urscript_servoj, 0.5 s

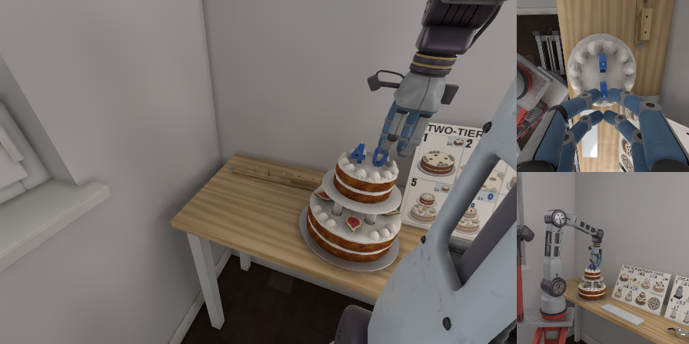R joints 49 -3 113 3 68 -3, 578 -291 281, 5 1 -100, 67 -74 3, 9, tips 19 -10 147, 18 15 147, -18 7 146, -18 -7 146. Torso joints 297. Base. Head -26 34. Camera 323 152 507, 74 -36 -57, -43 -90 0
servoj([0.8630, -0.0494, 1.9685, 0.0505, 1.1953, -0.0465])
rq_move(237)
set_thumb([0.019, -0.010, 0.147])
set_index([0.018, 0.015, 0.147])
set_middle([-0.018, 0.007, 0.146])
set_ring([-0.018, -0.007, 0.146])
set_torso([0.297])
set_base([0.000, 0.000, 0.0000])
set_head([-0.4493, 0.6016])

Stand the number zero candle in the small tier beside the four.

servoj([0.8630, -0.0628, 1.9053, 0.0492, 1.2719, -0.0425])
rq_move(201)
set_thumb([0.019, -0.019, 0.147])
set_index([0.018, 0.023, 0.147])
set_middle([-0.018, 0.019, 0.147])
set_ring([-0.018, -0.020, 0.147])
